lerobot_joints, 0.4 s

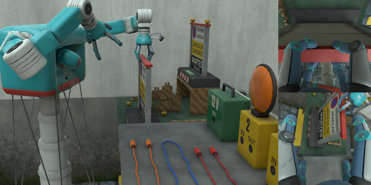R joints 62 67 -22 131 111 -66 91, 340 -117 1185, 13 78 -61, 98 -19 -3, 126, tips 0 -73 123, 72 0 123, 0 72 123, -72 0 123. L joints 89 55 -63 104 -79 99 43, 440 185 1074, 0 0 -100, 90 -43 0, 43, tips 0 29 122, 28 0 122, 0 -28 123, -27 0 123. Torso joints 452. Base. Camera 771 -1308 1300, -22 94 -25, 97 23 0
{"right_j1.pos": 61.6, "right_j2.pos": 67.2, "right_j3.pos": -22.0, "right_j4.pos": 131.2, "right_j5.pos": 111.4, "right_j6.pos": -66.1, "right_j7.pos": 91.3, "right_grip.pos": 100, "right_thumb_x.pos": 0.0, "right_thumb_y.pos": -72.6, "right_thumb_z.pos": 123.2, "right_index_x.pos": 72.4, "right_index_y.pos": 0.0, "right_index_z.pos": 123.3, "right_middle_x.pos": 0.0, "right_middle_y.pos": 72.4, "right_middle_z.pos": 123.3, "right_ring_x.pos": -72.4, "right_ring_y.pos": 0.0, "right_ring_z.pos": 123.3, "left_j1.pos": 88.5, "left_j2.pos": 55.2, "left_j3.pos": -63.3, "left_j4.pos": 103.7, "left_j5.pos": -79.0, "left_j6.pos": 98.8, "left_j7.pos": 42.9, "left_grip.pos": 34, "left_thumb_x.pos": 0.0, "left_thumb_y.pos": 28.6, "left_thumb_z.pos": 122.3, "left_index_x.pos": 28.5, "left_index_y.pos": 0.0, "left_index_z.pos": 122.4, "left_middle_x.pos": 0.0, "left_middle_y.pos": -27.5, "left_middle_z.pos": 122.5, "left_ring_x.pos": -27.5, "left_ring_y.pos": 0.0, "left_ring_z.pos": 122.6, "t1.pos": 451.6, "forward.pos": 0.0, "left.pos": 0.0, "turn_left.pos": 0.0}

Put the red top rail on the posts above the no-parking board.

{"right_j1.pos": 61.5, "right_j2.pos": 67.2, "right_j3.pos": -22.0, "right_j4.pos": 131.2, "right_j5.pos": 111.4, "right_j6.pos": -66.1, "right_j7.pos": 91.2, "right_grip.pos": 100, "right_thumb_x.pos": 0.0, "right_thumb_y.pos": -72.5, "right_thumb_z.pos": 123.2, "right_index_x.pos": 72.3, "right_index_y.pos": 0.0, "right_index_z.pos": 123.3, "right_middle_x.pos": 0.0, "right_middle_y.pos": 72.3, "right_middle_z.pos": 123.3, "right_ring_x.pos": -72.3, "right_ring_y.pos": 0.0, "right_ring_z.pos": 123.3, "left_j1.pos": 87.7, "left_j2.pos": 55.2, "left_j3.pos": -63.7, "left_j4.pos": 104.2, "left_j5.pos": -79.7, "left_j6.pos": 98.0, "left_j7.pos": 43.1, "left_grip.pos": 23, "left_thumb_x.pos": 0.0, "left_thumb_y.pos": 24.1, "left_thumb_z.pos": 120.8, "left_index_x.pos": 22.0, "left_index_y.pos": 0.5, "left_index_z.pos": 120.4, "left_middle_x.pos": 1.0, "left_middle_y.pos": -21.1, "left_middle_z.pos": 120.5, "left_ring_x.pos": -21.0, "left_ring_y.pos": 0.5, "left_ring_z.pos": 120.6, "t1.pos": 451.6, "forward.pos": 0.0, "left.pos": 0.0, "turn_left.pos": 0.0}
